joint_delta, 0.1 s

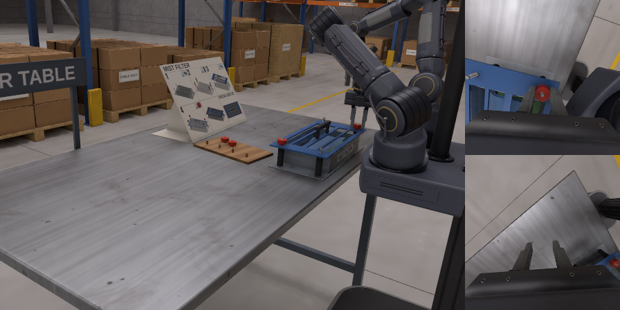R joints 10 10 -15 98 -18 65 -73, 390 -414 192, 0 0 -100, -82 57 0, 39. L joints -28 62 46 100 -56 66 -159, 270 -161 91, 1 -2 -100, -99 -16 0, 27. Torso joints 540. Base. Camera -144 1409 491, 49 -81 -33, -85 -53 5

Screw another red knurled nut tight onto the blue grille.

L501500501499501501495494
